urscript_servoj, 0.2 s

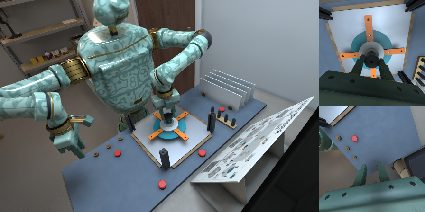R joints 129 76 -108 117 -119 117 -68, 422 -373 999, 0 0 -100, 94 -35 0, 30. L joints 108 12 -97 98 -115 100 35, 454 -3 931, 0 0 -100, 32 95 0, 41. Torso joints 259. Base. Camera 893 -313 1452, -65 40 -65, 62 78 -13
servoj([2.2485, 1.3211, -1.8851, 2.0367, -2.0735, 2.0338, -1.1918]) # right
rq_move(185) # right
servoj([1.8827, 0.2150, -1.7001, 1.7100, -2.0110, 1.7477, 0.6160]) # left
rq_move(161) # left
set_torso([0.259])
set_base([0.000, 0.000, 0.0000])

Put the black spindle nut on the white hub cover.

servoj([1.8726, 0.2102, -1.7059, 1.7069, -2.0218, 1.7372, 0.6283]) # left
rq_move(183) # left
set_base([0.000, 0.000, -0.0001])
